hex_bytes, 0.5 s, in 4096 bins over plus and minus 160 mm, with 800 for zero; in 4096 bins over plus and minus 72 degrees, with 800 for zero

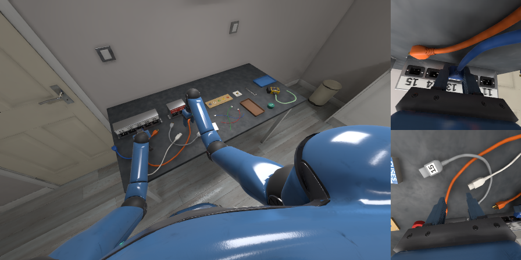R -44 666 553, -14 99 0, -77 -11 -62, 49. L -362 735 506, -35 69 63, -87 0 -49, 33. Camera 779, 0 80 59, 100 0 0

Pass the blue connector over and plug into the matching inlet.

8008008008008008007BA77880587B800800800FFF
